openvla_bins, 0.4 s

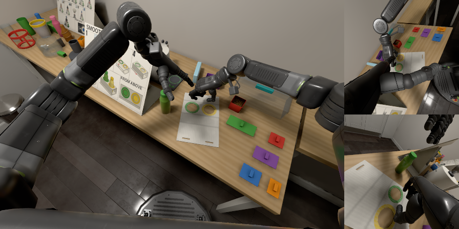R 136 -63 703, 0 57 82, -98 -14 10, 24, tips 16 19 106, 17 74 107, 6 43 74, -10 40 65, -21 39 59. L -26 -77 516, -18 74 65, -88 17 -44, 96, tips 112 -17 71, 27 -145 95, 4 -153 102, -17 -145 97, -23 -33 62. Base. Camera 607, 0 -57 -82

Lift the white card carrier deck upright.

129 133 140 128 128 128 67 128 128 128 128 128 128 128 128 128 128 128 128 128 128 128 133 195 147 113 156 171 255 128 128 128 128 128 128 128 128 128 128 128 128 128 128 128 128 128 128
